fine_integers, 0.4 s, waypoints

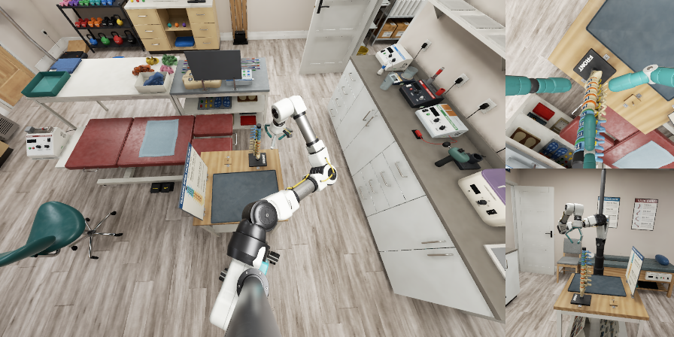R 95 -701 1206, 5 -13 -99, 83 56 -3, 47, tips 0 -30 167, 26 15 167, -26 15 167. Base. Head -69 61. Camera -8 -75 2030, 17 -44 -88, -94 -35 0
9530,-70096,120650,14217,26775,-1355,4668,0,-2959,16746,2582,1507,16709,-2580,1477,16732,0,0,0,-12083,10722

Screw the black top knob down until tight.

4199,-67614,119782,14106,26562,-1636,4698,0,-3010,16783,2517,1560,16695,-2569,1462,16732,4,0,-1,-12089,10721
